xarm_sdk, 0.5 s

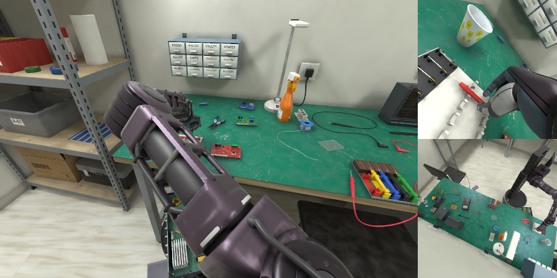R 515 -513 33, -10 -5 -99, 41 -91 0, 6, tips 12 26 105, 13 52 105, 5 37 62, -9 34 55, -18 33 50. Base. Head -54 36. Camera 85 -55 443, 49 -66 -57, -81 -59 0
arm.set_servo_cartesian([515.1, -513.4, 32.8, 179.7, 6.4, 24.1])
arm.set_gripper_position(59)
arm.move_thumb(12.4, 26.3, 104.5)
arm.move_index(12.8, 52.4, 105.4)
arm.move_middle(5.4, 36.5, 62.3)
arm.move_ring(-8.6, 33.6, 55.4)
arm.move_little(-18.1, 32.7, 50.1)
base.move(0.0, 0.0, 0.0)
head.move(-53.7, 35.8)

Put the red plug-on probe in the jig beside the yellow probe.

arm.set_servo_cartesian([514.3, -513.0, 24.3, 179.8, 6.4, 24.1])
arm.set_gripper_position(10)
arm.move_thumb(12.4, 31.3, 104.5)
arm.move_index(12.8, 47.4, 105.4)
arm.move_middle(5.2, 36.9, 62.3)
arm.move_ring(-8.7, 33.7, 55.1)
arm.move_little(-17.8, 32.7, 50.1)
base.move(-0.1, 0.0, 0.0)
